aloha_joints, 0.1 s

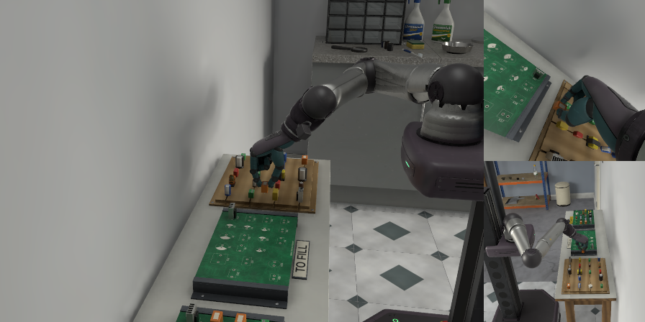R joints 62 97 86 130 -135 78 71, 475 34 65, 3 0 -100, 100 1 3, 4, tips 15 33 124, 16 58 125, 7 45 63, -10 42 56, -22 41 51. Torso joints 643. Base. Camera 347 1111 586, 15 -91 -39, -99 -17 -1
[1.079, 1.697, 1.501, 2.267, -2.352, 1.355, 1.243, 0.04, 0.015, 0.033, 0.124, 0.016, 0.058, 0.125, 0.007, 0.045, 0.063, -0.010, 0.042, 0.056, -0.022, 0.041, 0.051, 0.643, 0.000, 0.000, 0.000]

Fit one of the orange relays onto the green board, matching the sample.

[0.853, 1.718, 1.502, 2.268, -2.400, 1.503, 1.414, 0.00, 0.016, 0.047, 0.119, 0.018, 0.042, 0.119, 0.006, 0.045, 0.063, -0.011, 0.042, 0.056, -0.021, 0.041, 0.051, 0.642, 0.000, 0.000, 0.000]
